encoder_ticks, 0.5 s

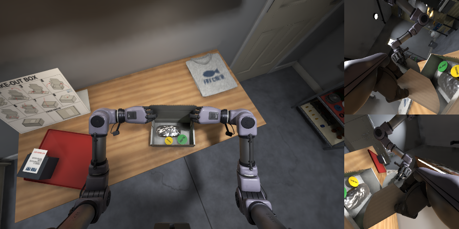R joints 4 13 116 85 -83 -86, 444 -96 196, 40 58 -71, -26 81 53, 13, tips 12 18 123, 20 45 121, 5 47 120, -12 41 58, -27 38 51. L joints 4 12 116 84 -85 -87, 444 92 195, 39 -59 -71, 27 81 -53, 16, tips 12 -20 124, 20 -47 124, 5 -55 124, -11 -40 64, -27 -37 56. Torso joints 601. Base. Head 0 69. Camera 216 0 808, 36 0 -93, 0 -100 0
2091,2199,3372,3010,1100,1064,13,12,18,123,20,45,121,5,47,120,-12,41,58,-27,38,51,2099,2187,3364,3004,1084,1062,16,12,-20,124,20,-47,124,5,-55,124,-11,-40,64,-27,-37,56,601,0,0,2048,2048,2829

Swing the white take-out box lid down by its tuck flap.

1926,2207,3446,3030,1206,739,0,16,31,123,21,51,124,5,52,123,-11,41,62,-27,38,56,1935,2197,3445,3017,1185,752,3,15,-29,123,20,-45,124,5,-55,124,-11,-42,59,-27,-38,54,600,0,0,2048,2050,2829
